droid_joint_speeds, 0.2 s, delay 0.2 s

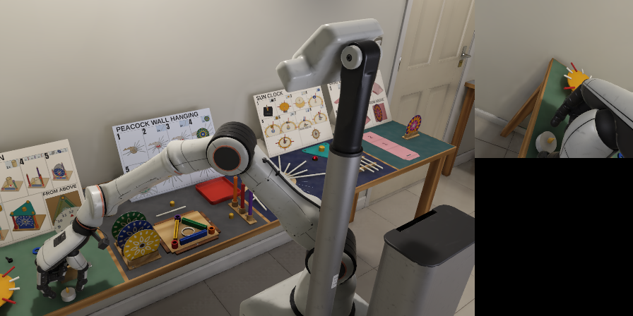R joints -44 39 87 35 35 -79, 506 557 34, 1 0 -100, 17 98 0, 29, tips 21 31 177, 22 102 178, 9 62 105, -14 57 94, -30 56 84. Torso joints 463. Base. Camera -440 625 923, 73 -49 -48, -55 -84 2

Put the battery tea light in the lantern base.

[0.00, 0.03, 0.00, 0.04, -0.02, -0.04, 0.79, 0.000, 0.000, 0.000, 0.000, 0.000, 0.000, 0.000, 0.000, 0.000, 0.000, 0.000, 0.000, 0.000, 0.000, 0.000, -0.001, 0.000, 0.000, 0.00]
